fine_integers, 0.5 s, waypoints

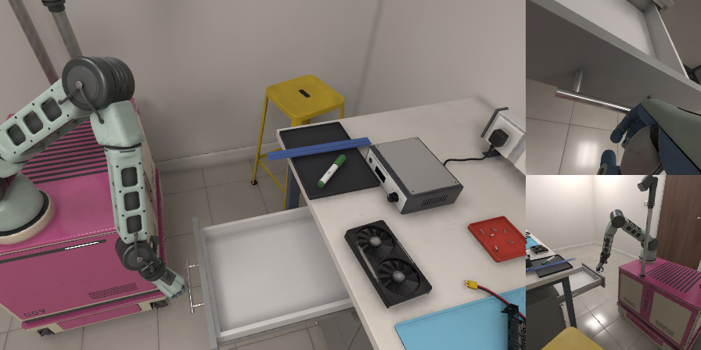R 551 351 13, -11 -19 -98, 51 84 -22, 5, tips 15 26 90, 15 51 91, 5 36 62, -8 34 56, -18 33 50. Camera 1069 494 972, -68 18 -71, 25 97 0
55129,35085,1287,-8239,-29555,3259,500,1467,2613,9044,1495,5121,9149,529,3626,6231,-807,3370,5563,-1794,3282,5024

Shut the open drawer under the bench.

55344,45804,810,-6802,-30225,1279,655,1474,2607,9046,1502,5502,9214,526,3628,6243,-811,3370,5569,-1777,3284,5034
